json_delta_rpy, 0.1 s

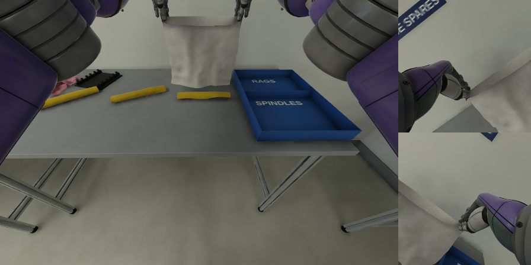R 834 -140 1170, 45 5 -89, 88 9 46, 0, tips 15 38 126, 22 51 126, 4 49 126, -12 47 122. L 834 122 1170, 46 -5 -89, -88 9 -46, 0, tips 15 -39 125, 22 -52 126, 4 -50 126, -12 -47 122. Base. Head 0 46. Camera 187 0 1239, 70 0 -72, 0 -100 0

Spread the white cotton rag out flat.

{}
